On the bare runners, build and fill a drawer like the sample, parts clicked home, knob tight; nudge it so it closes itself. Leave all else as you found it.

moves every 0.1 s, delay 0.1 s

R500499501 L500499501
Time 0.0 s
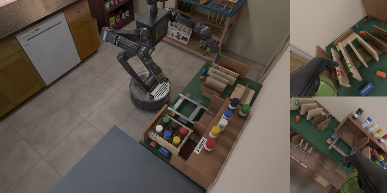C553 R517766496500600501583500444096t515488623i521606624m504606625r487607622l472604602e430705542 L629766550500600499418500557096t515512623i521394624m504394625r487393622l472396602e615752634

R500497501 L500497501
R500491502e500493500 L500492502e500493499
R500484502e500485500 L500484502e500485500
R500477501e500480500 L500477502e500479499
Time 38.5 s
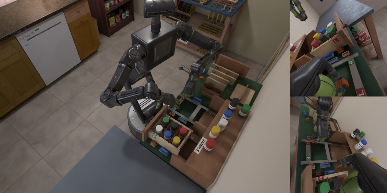C553 R529741413500600501597500522096t515488623i521606624m504606625r487607622l472604602e444730419 L564778456500600499545500589005t515470624i516445626m506455563r490458556l478459551e626736531

L467501459500508500500
L469502458499509501500
L472504460499508501500
L476508466499507500500
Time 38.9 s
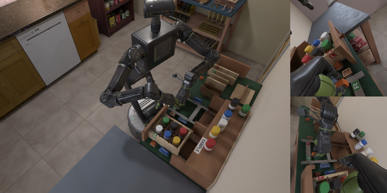C553 R529741413500600501597500522096t515488623i521606624m504606625r487607622l472604602e444730419 L550779438500600500556500583005t515470624i516445626m506455563r490458556l478459551e614737512

L486512480
L496515494
L501510501
hold
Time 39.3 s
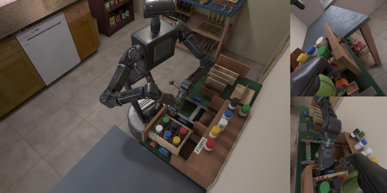C553 R529741413500600501597500522096t515488623i521606624m504606625r487607622l472604602e444730419 L544785430500600500560500580005t515470624i516445626m506455563r490458556l478459551e608739508

hold
hold
L499503504498499501500
L498507506497497502500
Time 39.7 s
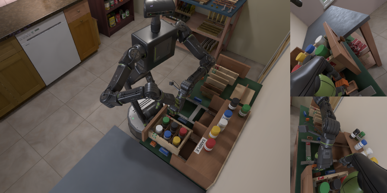C553 R529741413500600501597500522096t515488623i521606624m504606625r487607622l472604602e444730419 L544785430500600499560501580005t515470624i516445626m506455563r490458556l478459551e609740508

L499509507497497502500
L499509505498498502500e501505505
L499508503499499501500
L500506502
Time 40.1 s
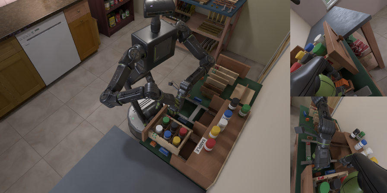C553 R529740413500600501597500522096t515488623i521606624m504606625r487607622l472604602e444730419 L543789432497600495557506582005t515470624i516445626m506455563r490458556l478459551e609743511

L501505502
hold
hold
L501498501
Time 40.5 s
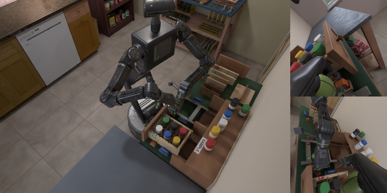C553 R529741413500600501597500522096t515488623i521606624m504606625r487607622l472604602e444730419 L543789432497600495557506582005t515470624i516446626m506455563r490458556l478459551e609743511

L501490501
L500484501
L500482502
L500488502
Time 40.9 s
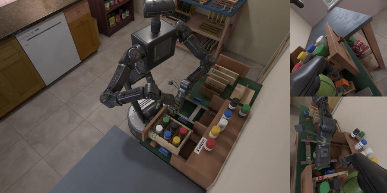C553 R529741413500600501597500522096t515488623i521606624m504606625r487607622l472604602e444730419 L544785432497600495556505582005t515470624i516445626m506455563r490458556l478459551e610740510

L500494502
hold
L500499501
L500500501
L501505502
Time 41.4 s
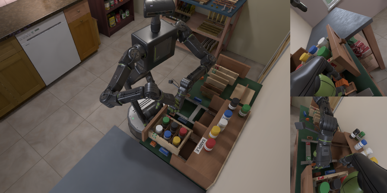C553 R529741413500600501597500522096t515488623i521606624m504606625r487607622l472604602e444730419 L544783432497600495556505582005t515470624i516445626m506455563r490458556l478459551e610740510

L501510503
L501513503500499501500
L501512503
L501509502500500500500
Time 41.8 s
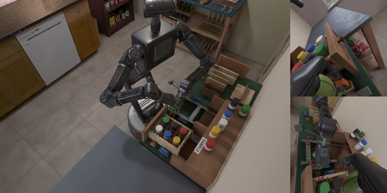C553 R529741413500600501597500522096t515488623i521606624m504606625r487607622l472604602e444730419 L544788432496600496556506583005t515470624i516445626m506455563r490458556l478459551e610743512

L500506502
L500503501
hold
hold
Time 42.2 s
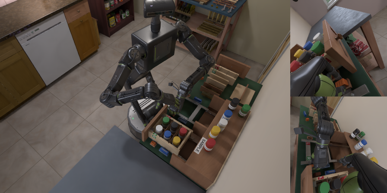C553 R529741413500600501597500522096t515488623i521606624m504606625r487607622l472604602e444730419 L544791432497600496556505583005t515470624i516445626m506455563r490458556l478459551e610744512

hold
L500502502t507462483i509538477r499499500
L500506502t507457478i510543471
L500510502
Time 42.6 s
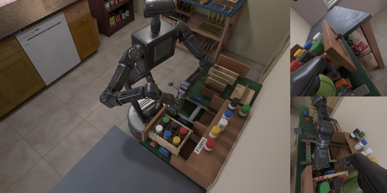C553 R529740413500600501597500522096t515488623i521606624m504606625r487607622l472604602e444730419 L544791432496600495556506583004t515470624i516446626m506455563r490458556l478459551e609744512

L500514502501500500500t507456477
L500517503t506456477i510543471
L500520503
L500520502
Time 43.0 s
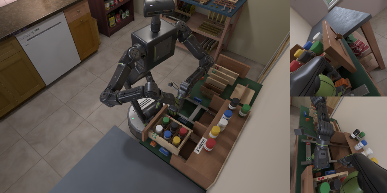C553 R529740414500600500597500522096t515488623i521606624m504606625r487607622l472604602e444730419 L544792432496600495556507583004t515469624i516446626m506455563r490457556l478459551e609745512

hold
L500515502
L500510502
L500505501
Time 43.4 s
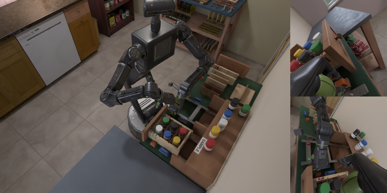C553 R529740414500600500597500522096t515488623i521606624m504606625r487607622l472604602e444730419 L544792432496600495556507583004t515469624i516446626m506455563r490457556l478459551e609744512

L500501502
L499501502
L499501502
hold
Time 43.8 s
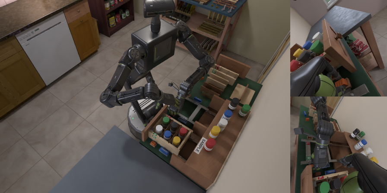C553 R529741413500600501597500522096t515488623i521606624m504606625r487607622l472604602e444730419 L544791432496600496556505583004t515469624i516446626m506455563r490457556l478459551e609744512

hold
L499500501t504466486i507535481
Lt501488497i502513496
Lt500501500i500499500
L500500502t500503500i499496500
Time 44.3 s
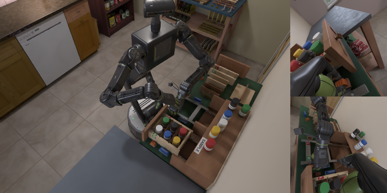C553 R529740413500600501597500522096t515488623i521606624m504606625r487607622l472604602e444730419 L544791432496600496556505583005t514471625i516445626m506455563r490457556l478459551e609744512

L500500502t500504499i499494499
Lt501513499i499478498m500501505r500501502l500501501
Lt501525499i499468497m500502505r500502506l501502505
Lt501532500i499462499m500501507r500501504l500501504
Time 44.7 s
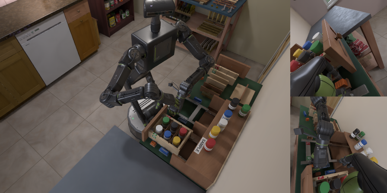C553 R529741413500600501598500522096t515488623i521606624m504606625r487607622l472604602e444730419 L544791432496600496556505583020t515479624i515434626m506456565r490458557l478459552e609744512

L500498501t500521500i500476500m500500506r500501503
L500498501t500508500m500499506r500500502l500500502
hold
L500497501r500500502
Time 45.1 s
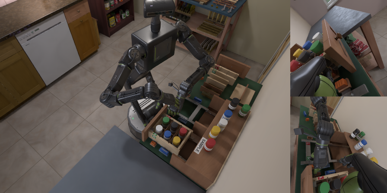C553 R529740413500600501597500522096t515488623i521606624m504606625r487607622l472604602e444730419 L544791432496600496556505583059t515504624i515403625m506457573r490459562l478460556e609744512

L500490502r500500502l501500502
L500482502r500500502
L502471502r500500502e506484495
L504464505r500500502l500500501e510480497
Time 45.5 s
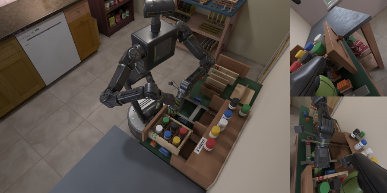C553 R529741413500600501597500522096t515488623i521606624m504606625r487607622l472604602e444730419 L544786433496600496556505583059t515503624i515403625m506456574r490459564l479460558e611741511

L514466514499500499500
L524473525499499498500r500501501
L533482533499499497500
L537490538499499497500
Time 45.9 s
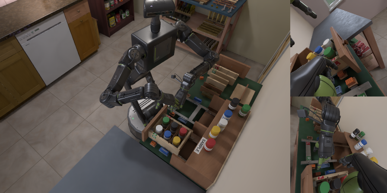C553 R529741413500600501597500522096t515488623i521606624m504606625r487607622l472604602e444730419 L551773440499600494555505583059t515503624i515403625m506456574r490460566l478460559e620735519

L539495540499500497500
L539495540499500497500
L539495539498499496500e522489549
L539495539498499496500e519487552
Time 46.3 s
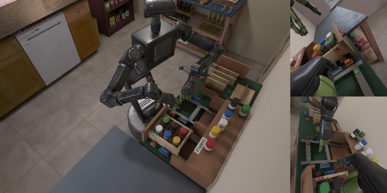C553 R529740413500600501597500522096t515488623i521606624m504606625r487607622l472604602e444730419 L568771456503600492555505583059t515503624i515403625m506456574r490460566l478460559e631731540

L539495540499499497500e514486554
L539495540499500497500
L539496540499500496500
L538496540499499496500
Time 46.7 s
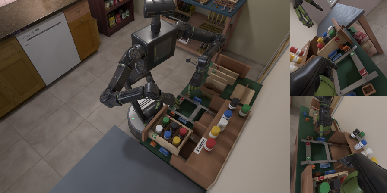C553 R529740413500600501597500522096t515488623i521606624m504606625r487607622l472604602e444730419 L585769473509599489554504584059t515503624i515403625m506456574r490460566l478460559e635725565

L537496541499499496500
L537497541498499496500
L536499542498499495500
L534500544498499494500
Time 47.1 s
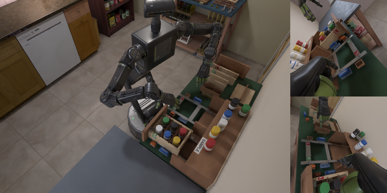C553 R529740413500600501597500522096t515488623i521606624m504606625r487607622l472604602e444730419 L602768490515598486553504585059t515503624i515403625m506456574r490460566l478460559e631718591

L531502546497498493500
L528504547496498492500
L524507549496498491500
L519511551495498490500
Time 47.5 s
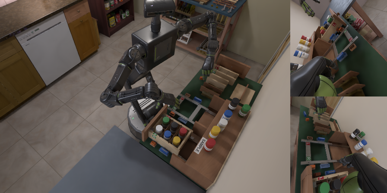C553 R530740413500600501597500522096t515488623i521606624m504606625r487607622l472604602e444730419 L615769509526595482551503586059t515503624i515403625m506456574r490460566l478460559e617706614

L511516551494497487500e457469538
L503520551493497486500e457472531
L497521546493497486500
L494521542494497487500
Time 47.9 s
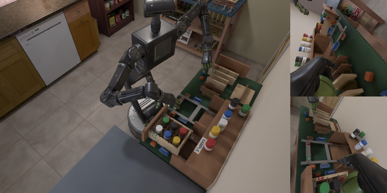C553 R529740413500600500597500522096t515488623i521606624m504606625r487607622l472604602e444730419 L620777531544586475547501588059t515503624i515403625m506456574r490460566l478460559e599695627

L491522538494497487500
L491526538494497487500
L493527530495498490500
L498525515498499495500
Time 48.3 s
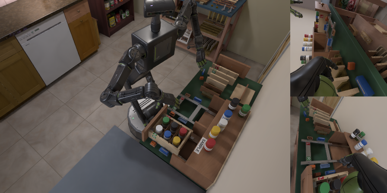C553 R529740413500600501597500522096t515488623i521606624m504606625r487607622l472604602e444730419 L618786547561573470543501590059t515503624i515403625m506456574r490460566l478460559e580702637

L502518502
hold
L501502500
L500500500500500501500
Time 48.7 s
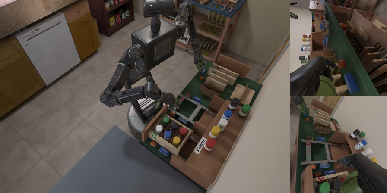C553 R529740413500600500597500522096t515488623i521606624m504606625r487607622l472604602e444730419 L618792548564571469543501590059t515503624i515403625m506456574r490460566l478460559e580706637

hold
hold
hold
hold
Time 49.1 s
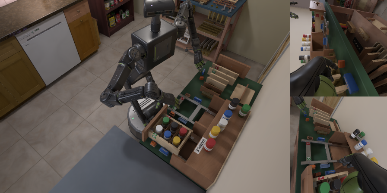C553 R529740413500600500597500522096t515488623i521606624m504606625r487607622l472604602e444730419 L618792548563571469543501590059t515503624i515403625m506456574r490460566l478460559e581706637

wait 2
L502501498
L504502496
L505503495499500500500
L505502496
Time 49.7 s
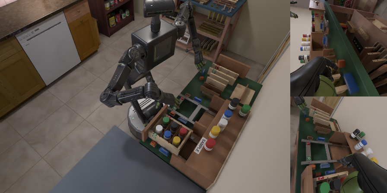C553 R529740413500600500597500522096t515488623i521606624m504606625r487607622l472604602e444730419 L619793547563571469543502590059t515503624i515403625m506456574r490460566l478460559e582708636

L503501498
hold
hold
L500502499t500495500i500505500
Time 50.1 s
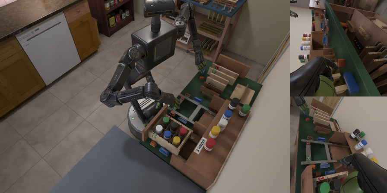C553 R529740413500600500597500522096t515488623i521606624m504606625r487607622l472604602e444730419 L620794546563571468543502590059t515503624i515403625m506456574r490460566l478460559e583709636

L501505499
L503509499i500505500
L503511498t500496500i500505500e506509498
L502509497499501500500t500496500i500505500e520498493
